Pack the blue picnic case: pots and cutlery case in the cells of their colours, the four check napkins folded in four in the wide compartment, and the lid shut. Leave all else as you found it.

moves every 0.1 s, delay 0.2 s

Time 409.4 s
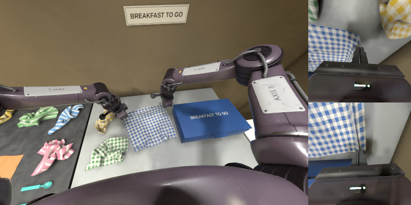C553 R516654359495599514472485595002e573544314 L452654339510597524442486580002e396546281 E492552

R499518516504500500500 L492519513501494504500e515512512
R499518516e487522503 L492519513500494504500
R499517515503500499500e488524502 L492516513500494504500
R501511509 L494510507
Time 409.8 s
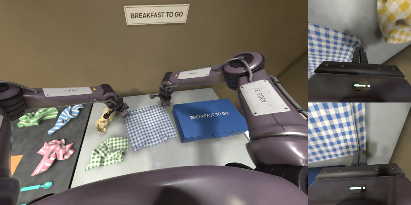C553 R514662366493598518472481594002e568549315 L449662346504597525437483575002e401551285 E492552

L496504500
hold
hold
hold
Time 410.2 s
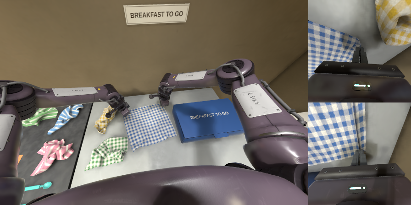C553 R513665369493598519471480594002e566554315 L448665349501597525434482573002e405554288 E492552

hold
hold
R500499499500500500500 L500499499500500500500
hold
